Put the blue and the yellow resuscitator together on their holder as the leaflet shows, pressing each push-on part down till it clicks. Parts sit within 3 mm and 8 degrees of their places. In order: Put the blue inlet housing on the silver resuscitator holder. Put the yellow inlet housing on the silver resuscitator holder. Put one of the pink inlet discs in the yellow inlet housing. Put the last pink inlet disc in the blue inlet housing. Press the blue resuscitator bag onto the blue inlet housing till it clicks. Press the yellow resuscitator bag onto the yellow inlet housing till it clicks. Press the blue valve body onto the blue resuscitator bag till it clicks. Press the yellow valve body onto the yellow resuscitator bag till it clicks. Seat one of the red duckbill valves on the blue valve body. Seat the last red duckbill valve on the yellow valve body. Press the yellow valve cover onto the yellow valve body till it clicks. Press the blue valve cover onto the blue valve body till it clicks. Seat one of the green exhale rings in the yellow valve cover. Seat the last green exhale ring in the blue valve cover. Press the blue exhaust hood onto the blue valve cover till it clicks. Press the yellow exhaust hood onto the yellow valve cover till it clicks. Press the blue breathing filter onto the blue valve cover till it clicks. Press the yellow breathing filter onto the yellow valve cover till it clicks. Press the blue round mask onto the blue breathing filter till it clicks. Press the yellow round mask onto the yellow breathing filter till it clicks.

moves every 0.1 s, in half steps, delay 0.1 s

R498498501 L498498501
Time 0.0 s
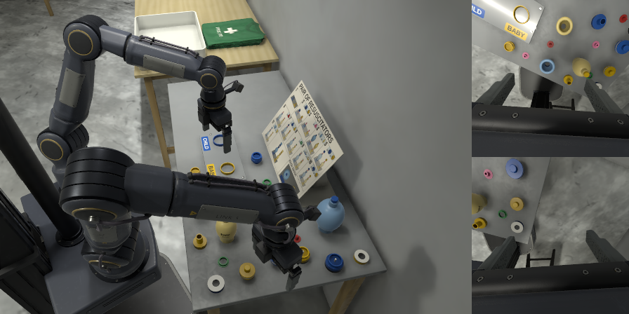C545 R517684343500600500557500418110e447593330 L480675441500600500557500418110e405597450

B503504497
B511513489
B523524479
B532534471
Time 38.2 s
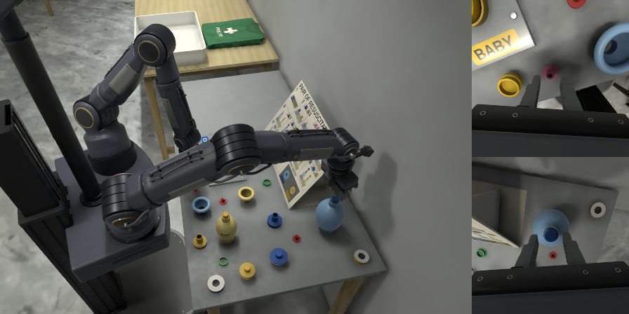C545 R574708416518598509545500410038e496625380 L455746456500600500476500403030e440611467

L496528501
L498524501
L499516502
L500506500
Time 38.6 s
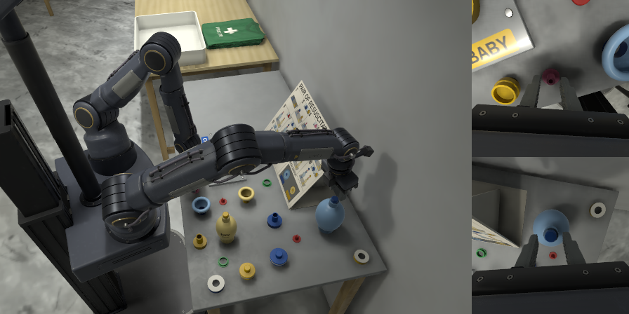C545 R574708416518598509545500410038e496625380 L455752456500600500476500403030e444616463

hold
hold
L498498499500500500470
hold
hold
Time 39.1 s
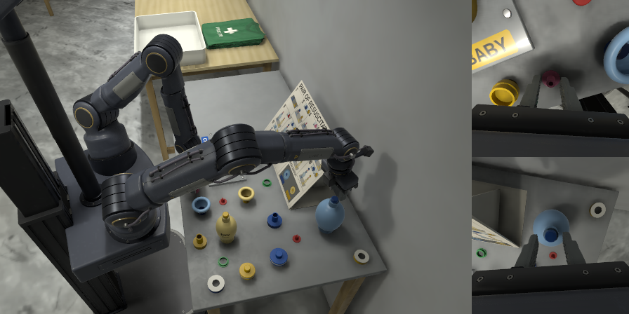C545 R574708416518598509545500410038e496625380 L455752456500600500476500403030e445616463

L498500501
hold
hold
hold
hold
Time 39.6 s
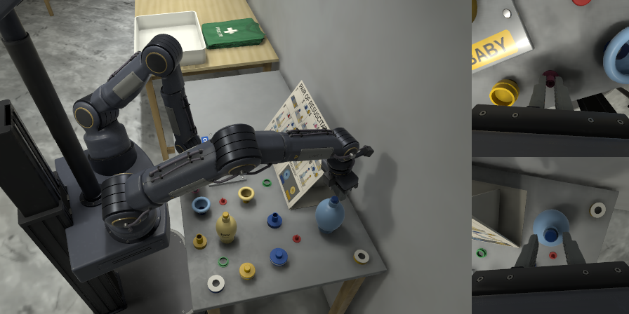C545 R574708416518598509545500410038e496625380 L455752456500600500476500403013e445616463

L498488501
L497474503
L503454513500498500500
L507440529500496500500
L514436554500492500500
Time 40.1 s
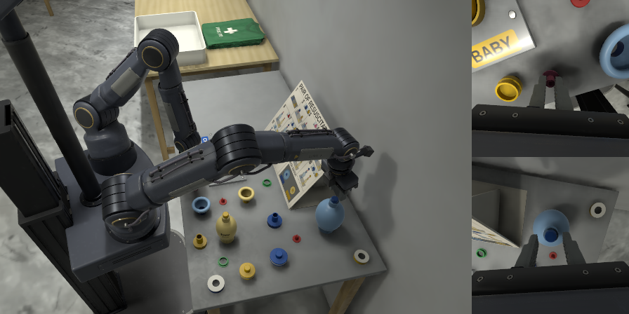C545 R574708416518598509545500410038e496625380 L455747457500600500477500403013e441612466

L521438574500488500500
L528446588500482500500
L530456595500478500500
L531466598500472500500
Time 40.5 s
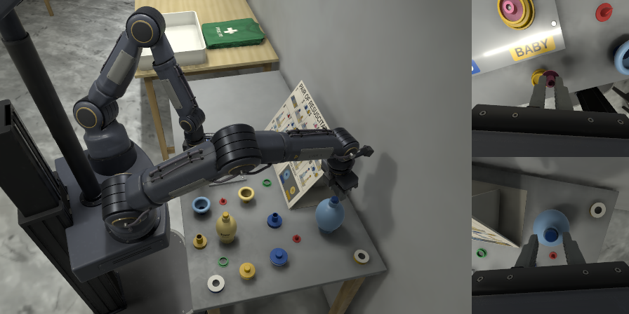C545 R574708416518598509545500410038e496625380 L460735471500600500485500401013e431604484

L531470600500468500500
L530474602500468500500
L530478602502468501500
L532488602502472501500
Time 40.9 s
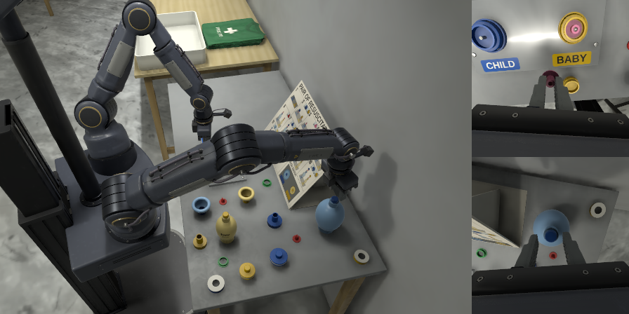C545 R574708416518598509545500410038e496625380 L467728491500600499506499400013e425603497

L533498600501478498500
L531514593501482498500
L525526582501486498500
L519538561500490500500
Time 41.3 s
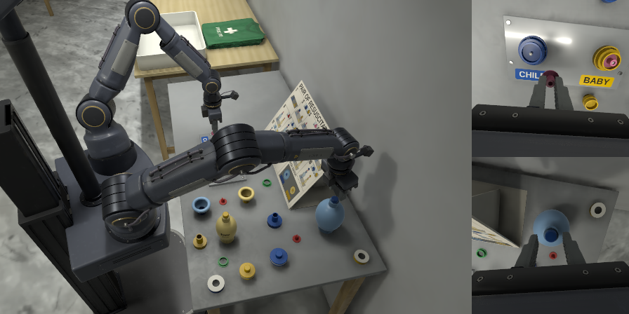C545 R574708416518598509545500410038e496625380 L473728512500600500524500403013e425608506

L510540538
L505534518
L500524506
L498512501
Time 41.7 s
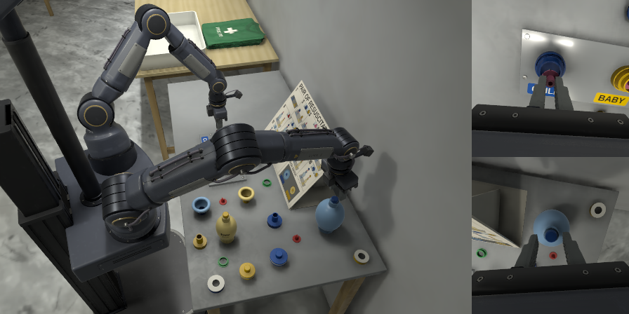C545 R574708416518598509545500410038e496624380 L476736522500600499528499404013e430615511

L498504499
hold
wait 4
L499498498
hold
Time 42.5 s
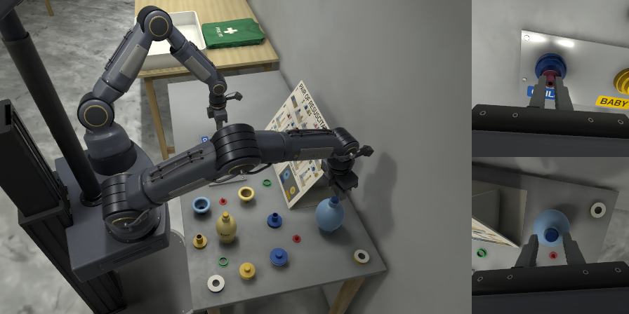C545 R574708416518598509545500410038e496624380 L477738522500600500528500404013e431616511

hold
hold
R498508499 L498504499
R496518499 L498508499
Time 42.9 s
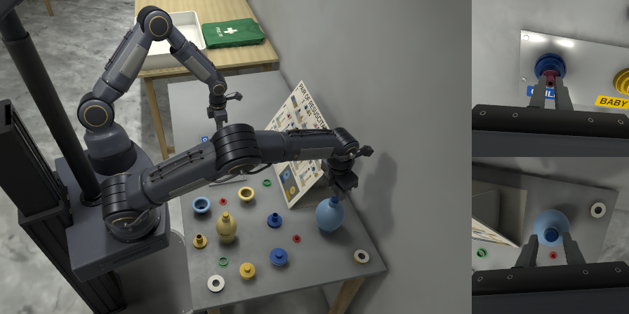C545 R574708416518598509545500410038e496624380 L477738522500600500528500404013e431616511

R496530499 L499510502
R498532499 L499510502
R498526499 L498516499
R498516499 L496520499
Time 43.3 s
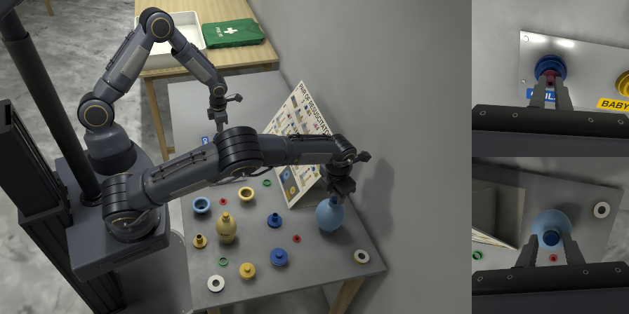C545 R574715416517598509545500410038e497627380 L477740522500600500528500404013e432617512

L498516499
L498508499
R498498499
hold
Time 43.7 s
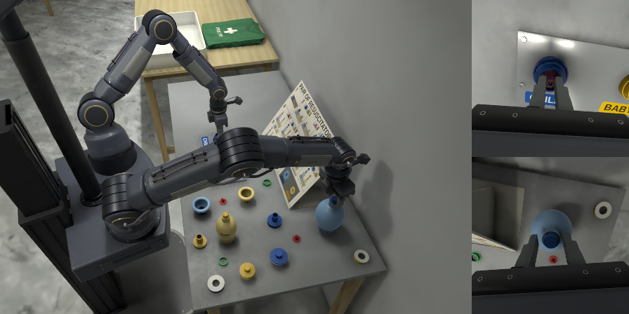C545 R574716416518598509544500410038e498627380 L477743522500600500528500404013e434619512

hold
hold
R498498501500500500480 L500500500500500500514
hold
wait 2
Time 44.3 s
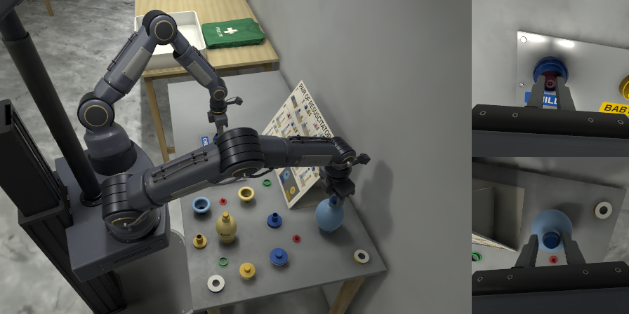C545 R574716416517598509545500410037e498628380 L477743522500600500528500404024e434619512

hold
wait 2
R498498499501500498495
hold
hold
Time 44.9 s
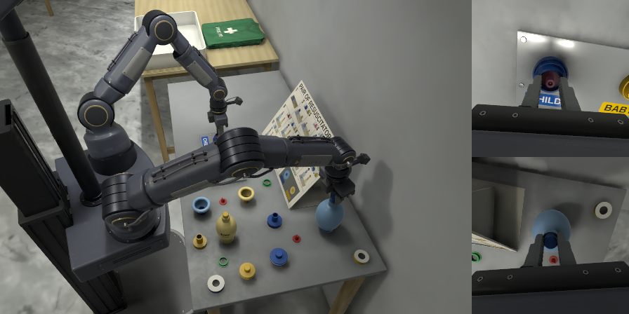C545 R574716416518598509545500410020e498627380 L477743522500600500528500404027e434619512

L498498499
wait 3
R499498498500500500496
R499498498500500500508
hold
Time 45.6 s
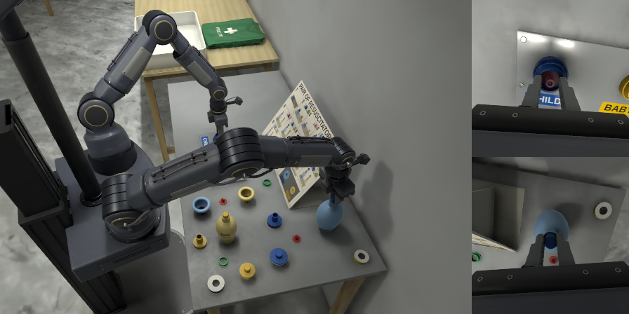C545 R574716416518598509544500410018e498627380 L477743522500600500528500404027e434619512

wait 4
R498488499 L498488499
R496476501 L496476501
R489458501 L491460504
R479444502 L482450512
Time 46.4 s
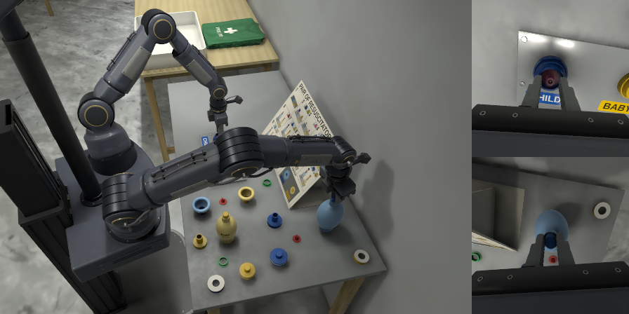C545 R574714416518598509544500410018e497626380 L477741522500600500528500404027e433618512

R461436506 L467450522
R441434513500498500500e461448485 L449456534
R423438525 L432466546
R410444534500498500500 L419476555
